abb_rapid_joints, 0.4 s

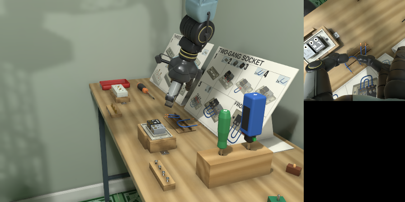R joints 28 78 20 97 -9 14 -37, 651 -25 103, 0 33 -94, 92 37 13, 19, tips 0 -27 158, 30 121 161, 0 16 160, -30 121 160. Torso joints 886. Camera -110 -606 459, 70 62 -35, 66 -75 0
MoveAbsJ [28.1,77.8,20.3,97.0,-8.5,13.6,-36.9], vmax, fine, tool0;
g_MoveTo 19.5;
Set_thumb [0.0,-26.7,158.0];
Set_index [30.3,120.7,160.6];
Set_middle [0.0,16.1,160.5];
Set_ring [-30.3,120.9,160.4];
Set_torso [885.6];

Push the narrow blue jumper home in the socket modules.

MoveAbsJ [23.3,77.6,17.9,94.4,-12.6,13.4,-39.9], vmax, fine, tool0;
g_MoveTo 11.6;
Set_thumb [0.0,-18.4,158.2];
Set_index [30.3,124.8,156.6];
Set_middle [0.0,15.9,160.5];
Set_ring [-30.3,125.7,155.8];
